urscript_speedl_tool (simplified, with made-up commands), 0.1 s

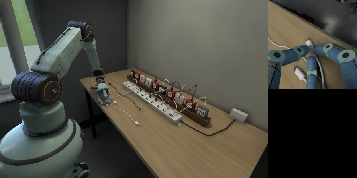R -184 540 774, 32 71 -63, -32 71 63, 12, tips 0 -15 147, 12 6 146, -12 6 146. Base. Camera 556, 2 48 88, 100 -3 0

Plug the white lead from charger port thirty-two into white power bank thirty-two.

speedl(in_tool([0.000, 0.000, 0.000, 0.00, 0.00, 0.00]), a=5)
rq_move(226)
set_thumb([0.000, 0.000, 0.000])
set_index([0.013, 0.021, 0.012])
set_middle([0.002, 0.010, 0.011])
set_base([0.000, 0.000, 0.00])
